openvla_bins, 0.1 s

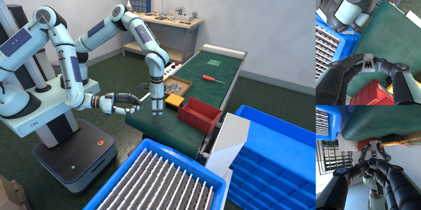R -100 3 746, 98 10 18, -6 -71 70, 0, tips 0 -8 176, 15 9 179, -15 5 176. L -8 29 807, -2 80 60, -8 -60 79, 17, tips 0 21 176, 15 -19 178, -15 -19 178. Camera 1381, 3 -77 -64

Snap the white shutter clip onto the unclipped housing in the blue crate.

128 128 128 128 128 128 0 128 128 128 128 128 128 128 128 128 128 128 128 128 128 128 4 128 128 128 128 128 128 128 128 129
